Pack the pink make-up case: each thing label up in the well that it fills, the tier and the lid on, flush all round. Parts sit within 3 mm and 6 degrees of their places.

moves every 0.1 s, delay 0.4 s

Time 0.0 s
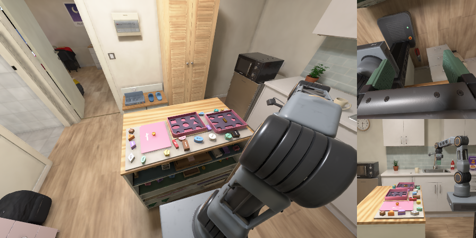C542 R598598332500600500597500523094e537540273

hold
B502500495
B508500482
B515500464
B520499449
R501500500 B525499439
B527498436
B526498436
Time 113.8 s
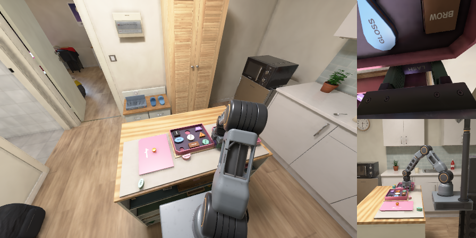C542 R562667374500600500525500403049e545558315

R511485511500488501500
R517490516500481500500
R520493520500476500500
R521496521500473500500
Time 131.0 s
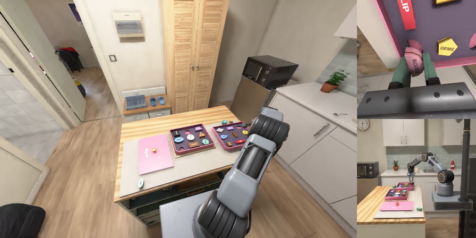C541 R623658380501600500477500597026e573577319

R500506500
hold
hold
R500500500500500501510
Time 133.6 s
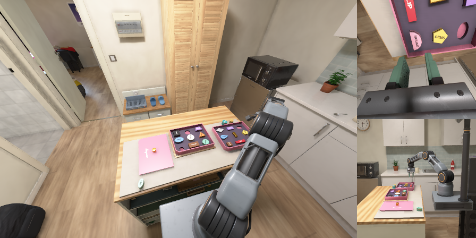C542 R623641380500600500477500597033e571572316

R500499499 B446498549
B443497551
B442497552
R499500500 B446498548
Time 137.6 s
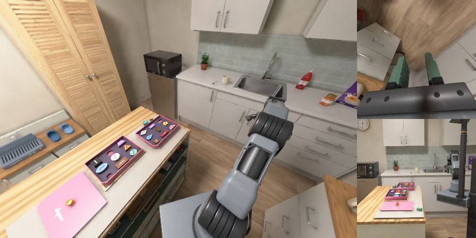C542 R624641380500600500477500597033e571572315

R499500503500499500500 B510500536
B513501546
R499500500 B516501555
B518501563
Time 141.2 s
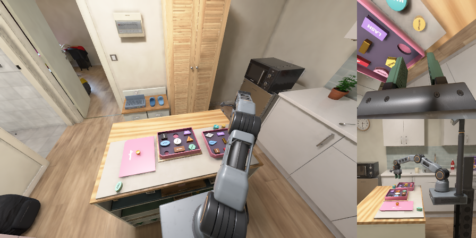C542 R591648409500600499552500586040e558584332

hold
hold
hold
R501502498500504500500
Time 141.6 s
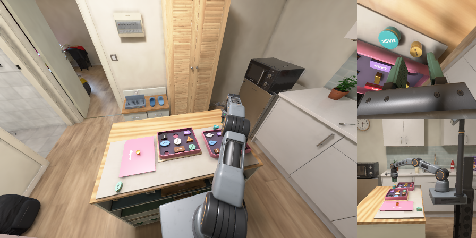C542 R585656415500600499571500570040e556591336

R501506497500508500500
R501516498500506500500
R500525499
R500525500
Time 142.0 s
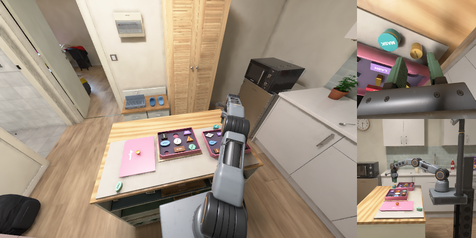C542 R585657414500600500574500567040e556591336

R500518500
R500509500
hold
hold
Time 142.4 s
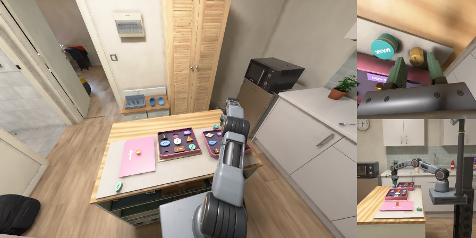C542 R586665414500600500577500564040e557594337

R500500500501500500477
hold
hold
hold
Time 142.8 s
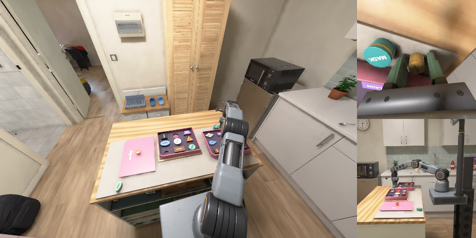C542 R586668414500600500576500564040e557595337

hold
hold
hold
hold
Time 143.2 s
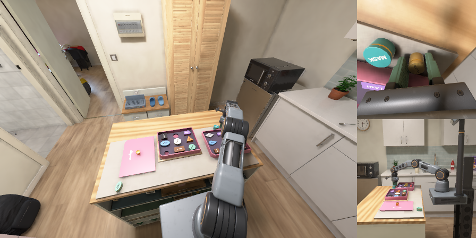C542 R586668414500600501576500564027e557594337

R500494500
R499487499
R493477496500501500500
R484471491499502500500
R471472485499502500500
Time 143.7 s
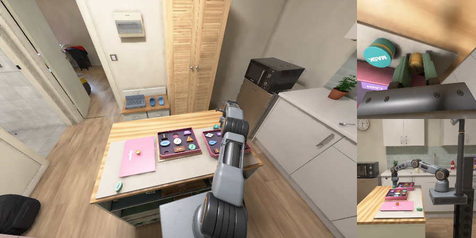C542 R586666414500600501576500564026e557594337

R462479479500503500500
R456488475500503500500
R454495474500503500500
R454499474499504501500
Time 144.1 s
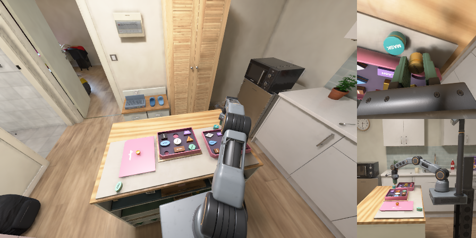C542 R578656410500600500578500563026e553581333

R454500474499504501500
R454500474500504500500
R454500475500503500500
R454500475499503500500
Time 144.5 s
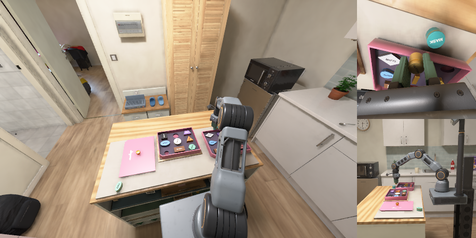C542 R559653399500600500581500558026e543565324

R454500475499504501500
R454500474500504501500
R454500474500504500500
R454500475500503500500
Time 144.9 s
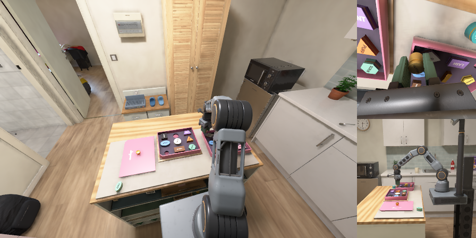C542 R538653388501600500584499554026e534557316

R454500475500503500500
R454500475500504501500
R454500475499504501500
R454500476499503500500
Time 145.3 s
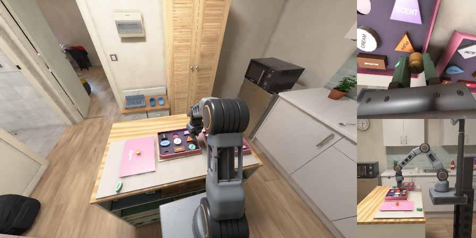C542 R515653375501600501587499549026e526552308

R454501476500503500500
R457502477500504501500
R463503479500503501500
R471505485500502500500
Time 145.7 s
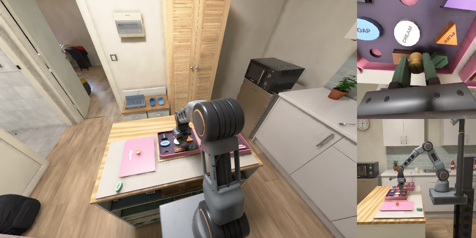C542 R497653365501600500590499544026e518549303

R480507490500502500500
R490505496
hold
R500500500
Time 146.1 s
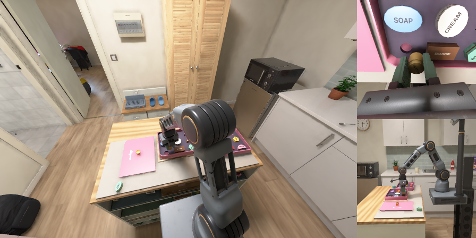C541 R481654356501600501592499540026e512549300

hold
R500502500
R500510501
R499518503
R499520503
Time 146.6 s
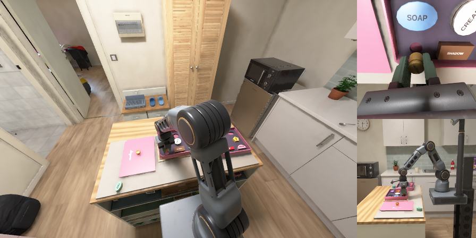C542 R478656355500600500592500539026e511550300

R500517501
R500513499
R500510500
R500506500
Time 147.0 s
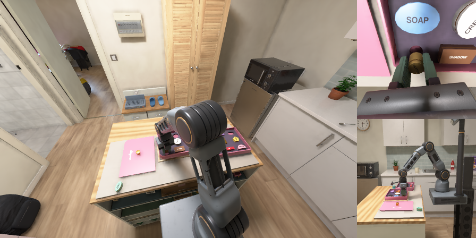C542 R478661356501600500592499539026e509552304

hold
hold
R500501500500500500510
R500501500500500500509
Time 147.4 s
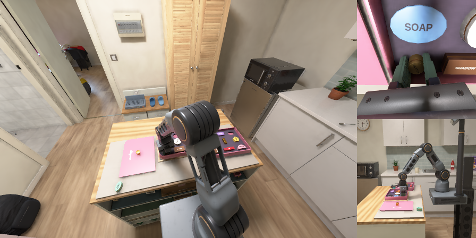C542 R478667356500600500592500539026e508554306

hold
hold
hold
hold
hold
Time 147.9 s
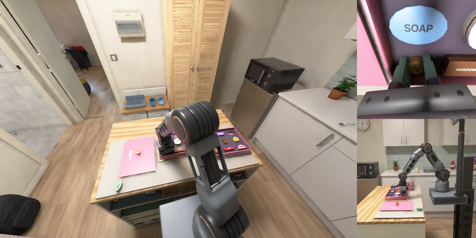C542 R478667356500600500592500539032e507554306

hold
R500494500
R500488500
R500484500
R499482498499501500505
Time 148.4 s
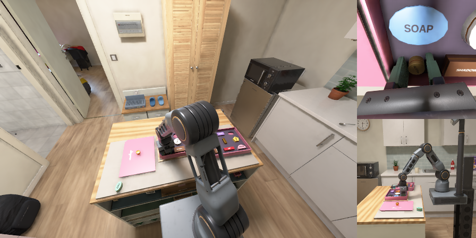C542 R478667356500600500592500539035e507554306

R490482491500502500500
R479484483500504500500
R470489474500507500500
R464493470500509500500
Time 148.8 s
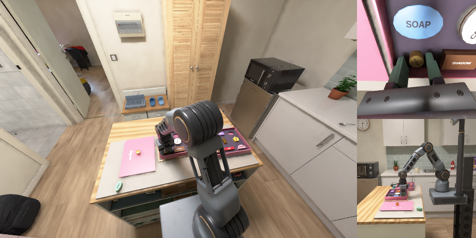C542 R478660355500600500592500538035e509551302

R462497468500510500500
R462499468500510500500
R462500468499510500500
R462500468499511501500
